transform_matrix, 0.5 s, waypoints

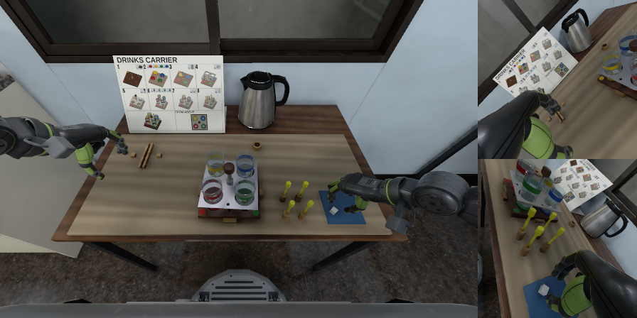R 336 -295 73, 0 0 -100, 76 65 0, 30, tips 15 24 124, 23 69 126, 6 70 126, -10 40 66, -21 40 59. L 381 315 215, 0 0 -100, -97 26 0, 64, tips 15 -7 125, 23 -86 126, 6 -87 126, -10 -40 66, -22 -39 59. Base. Head 0 52. Camera 96 0 585, 62 0 -78, 0 -100 0
right matrix: -0.650 0.760 -0.001 0.336 0.760 0.650 0.002 -0.295 0.002 0.001 -1.000 0.073; gripper: 0.030; thumb: 0.015 0.024 0.124; index: 0.023 0.069 0.126; middle: 0.006 0.070 0.126; ring: -0.010 0.040 0.066; little: -0.021 0.040 0.059
left matrix: -0.259 -0.966 0.000 0.381 -0.966 0.259 -0.002 0.315 0.002 0.000 -1.000 0.215; gripper: 0.064; thumb: 0.015 -0.007 0.125; index: 0.023 -0.086 0.126; middle: 0.006 -0.087 0.126; ring: -0.010 -0.040 0.066; little: -0.022 -0.039 0.059
base: 0.000 0.000 0.000
head: -0.001 0.900

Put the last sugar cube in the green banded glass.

right matrix: -0.643 0.766 0.001 0.336 0.766 0.643 0.002 -0.293 0.000 0.002 -1.000 0.034; gripper: 0.031; index: 0.023 0.070 0.126; middle: 0.006 0.070 0.125; ring: -0.010 0.040 0.065
left little: -0.021 -0.039 0.059
